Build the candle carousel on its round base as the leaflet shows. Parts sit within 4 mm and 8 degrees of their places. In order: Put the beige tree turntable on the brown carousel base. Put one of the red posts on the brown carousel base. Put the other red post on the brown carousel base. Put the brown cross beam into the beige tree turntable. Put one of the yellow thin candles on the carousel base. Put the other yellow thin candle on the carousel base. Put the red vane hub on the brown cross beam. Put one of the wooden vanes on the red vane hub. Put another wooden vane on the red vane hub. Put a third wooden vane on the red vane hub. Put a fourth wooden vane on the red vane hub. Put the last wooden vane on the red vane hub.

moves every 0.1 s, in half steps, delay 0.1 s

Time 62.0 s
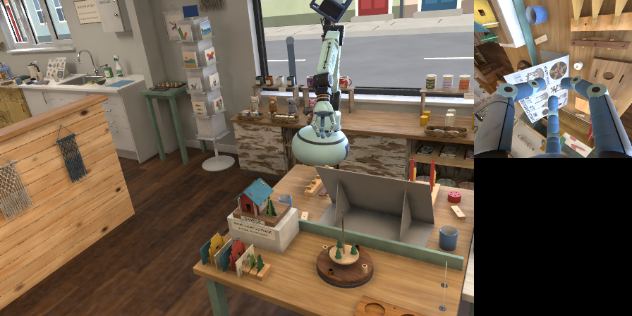C525 R570671657485581444589536528029t500478647i520511647m481511647e610584766

B520490477
B515493484
B509496491
hold
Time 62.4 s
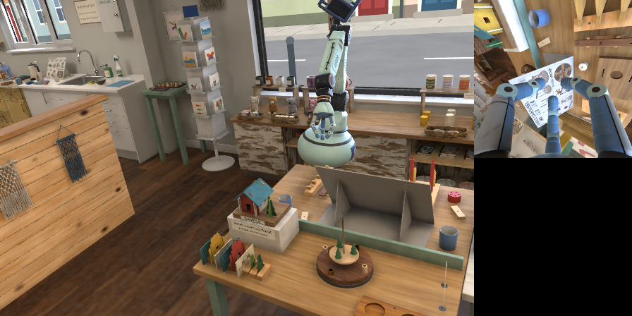C525 R569671653480581445591536521029t500478647i520511647m481511647e616584759

hold
R512500497
R531500491503498501500
R554500483503494501500
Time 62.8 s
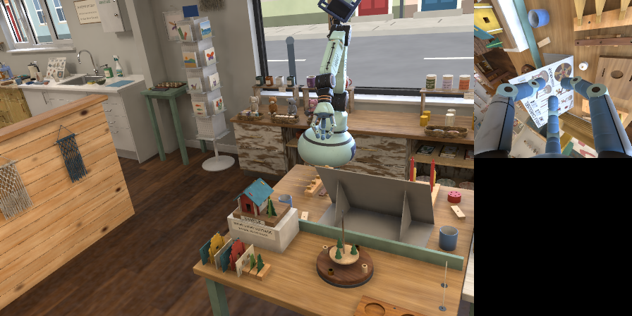C525 R570671653480581445591536521029t500478647i520511647m481511647e617584758

R572500479501490502500
R589502474496484500500
R604502469490480498500
R610502467485476496500
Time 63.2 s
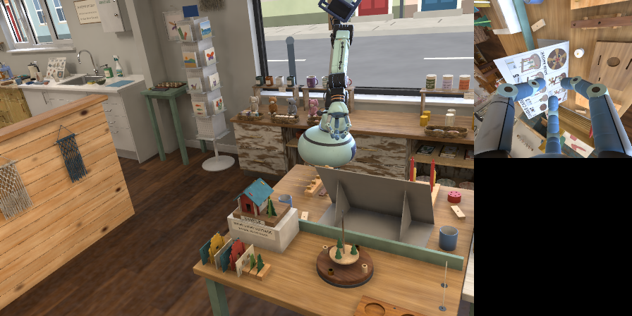C525 R587671648485580443588537529029t500478647i520511647m481511647e620584758

R613504468482474495500
R611506468483472497500
R610506467490472498500
R609506465503474501500
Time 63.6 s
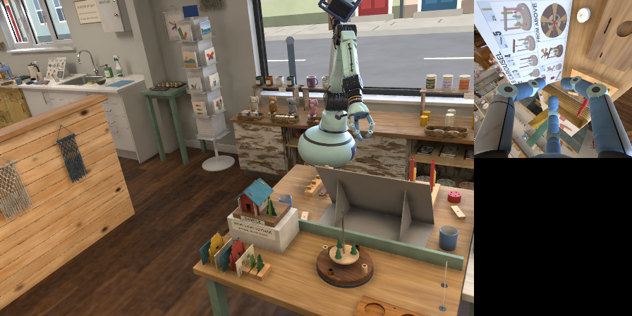C525 R612673641498574433582539541029t500478647i520511647m481511647e623585759

R609508465515476504500
R605512465529478507500
R599514467541478508500
R587516468548482509500
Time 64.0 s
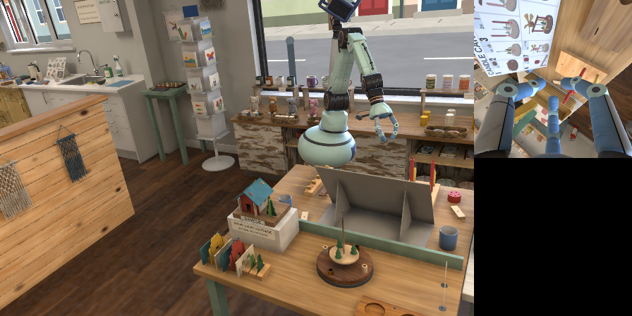C525 R636675634506584446572534561029t500478647i520511647m481511647e626588749

R575520471550486509500
R566526475547488508500
R558532479544488507500
R547540483538490507500
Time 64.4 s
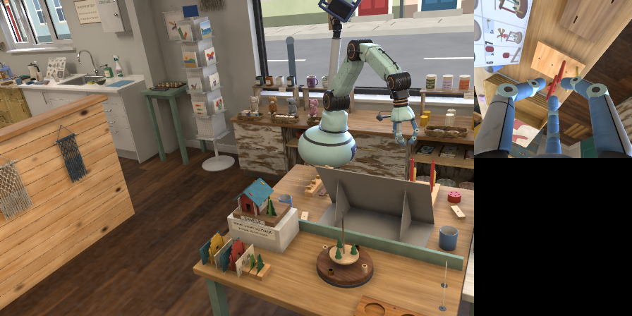C525 R650679629504597475564517575029t500478647i520511647m481511647e633600728

R536548486530492504500
R521544493518494501500
R505532498
R500514500502500499500
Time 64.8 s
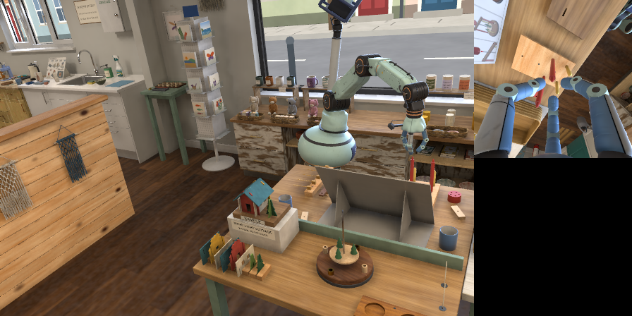C525 R658690627500600498558501581029t500478647i520511647m481511647e637615712

hold
R500502500
hold
R500502500
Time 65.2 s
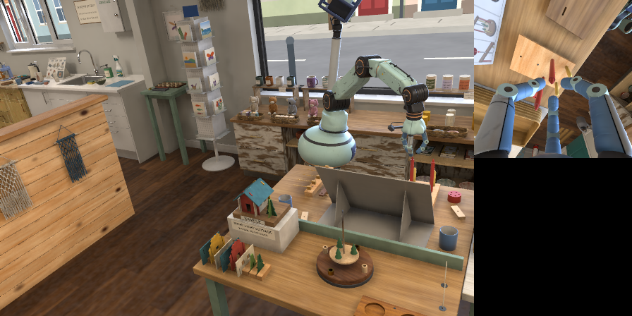C525 R658691627501600499559501581029t500478647i520511647m481511647e638616711

R499510498
R499520498
R499530498
R501538497
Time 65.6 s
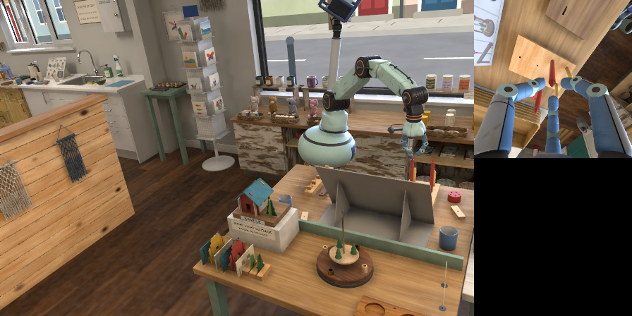C525 R658694627501600499559501581029t500478647i520511647m481511647e638617711

R502542499
R500540500
R500532500
R500522500
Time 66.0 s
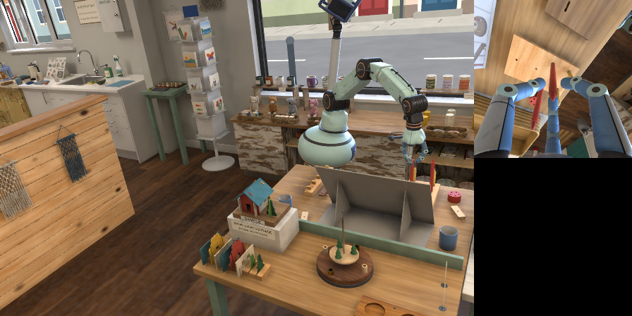C525 R658702627501600499559501581029t500478647i520511647m481511647e638619709

R500512500
hold
hold
Rt500506500i495497500m505497500
Rt500503499i498499499m502498499
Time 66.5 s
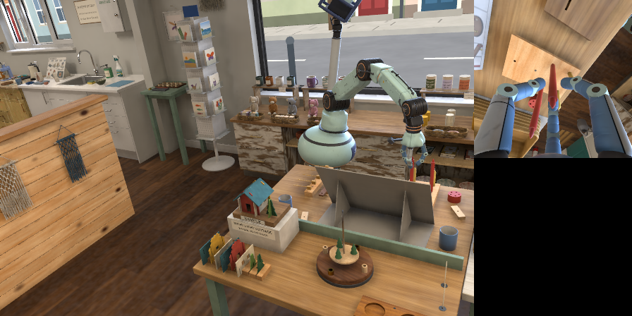C525 R658705627501600499559501581029t500478647i520511647m481511647e638620709

Rt500508497i490495496m510494496
Rt500505500i496498500m504497500
Rt500503501i498499501m502499501
Rt500502502i499500502m501499502
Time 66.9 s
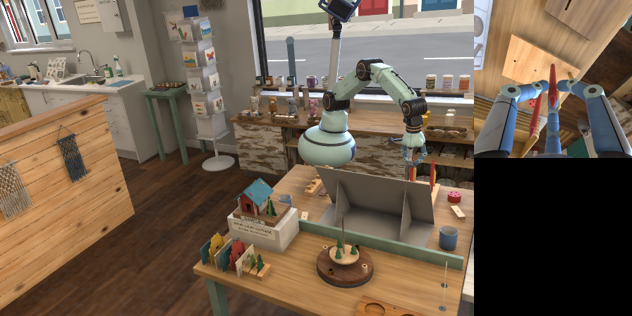C525 R658705627501600499559501581013t500485645i513508645m488507645e638620709

Rt500503501i497498501m503499501
Rt500505498i494497497m506497497
Rt500511494i486492492m514492491
Rt500513492i484490489m517490488
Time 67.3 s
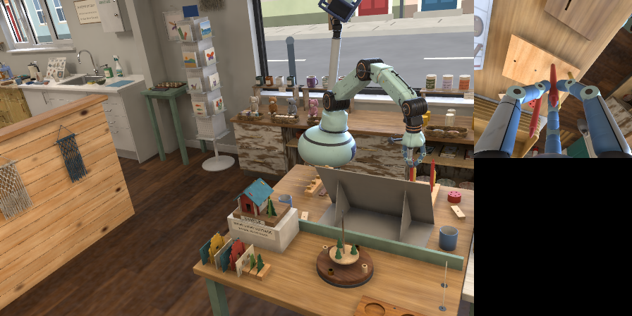C525 R658705627501600499559501581011t500487647i512507647m488507647e638620709

Rt500510494i486492491m514492491
hold
Rt500512493i484492490m515491490
Rt500514493i482491489m517490489
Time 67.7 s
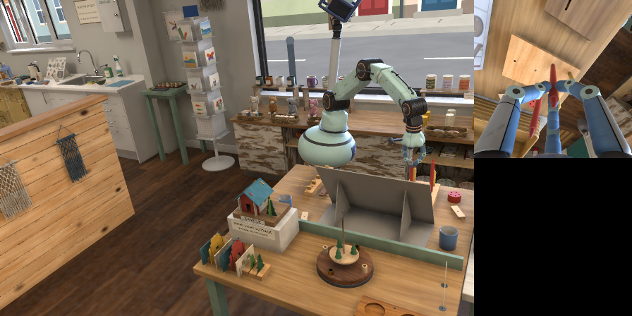C525 R658705627501600499559501581008t500488646i511506646m490506645e638620709

Rt500514492i481490488m518489488
R500498500t500515492
R500488500t500514492
R500476500
R500468500
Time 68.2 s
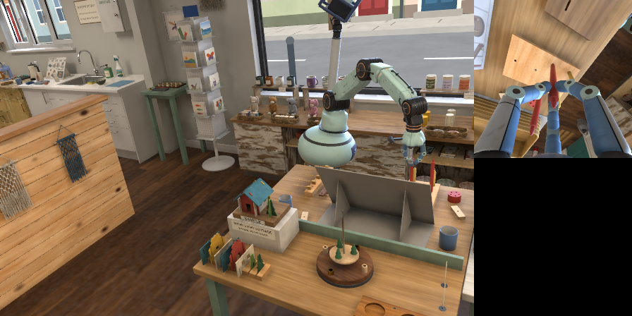C525 R658703627501600499559501581008t500489645i511506645m490506645e638620709

R498464501
R487460506500502500500
R470456511500506500500
R444456521500510500500
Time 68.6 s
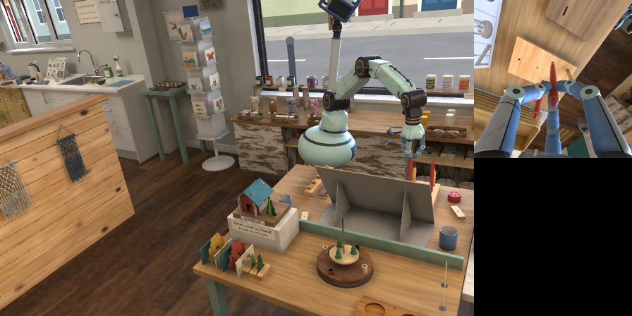C525 R656695627501600498560501580008t500489645i511506645m490506645e637617711

R419462529501514502500
R402468535501518502500
R394474538502520499500
R393482539502522499500
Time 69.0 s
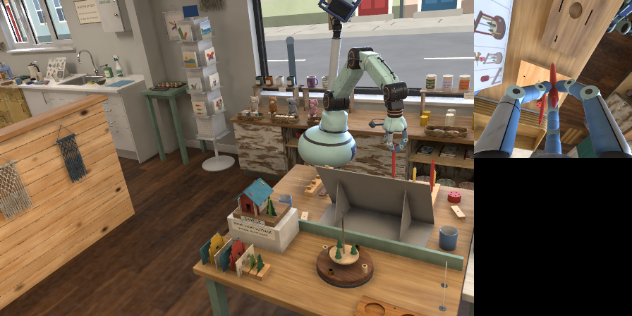C525 R641688633500600498567501574008t500489645i511506645m490506645e630607718

R391486540501524502500
R391486540501524502500
R393488539501524502500
R391492540501526502500
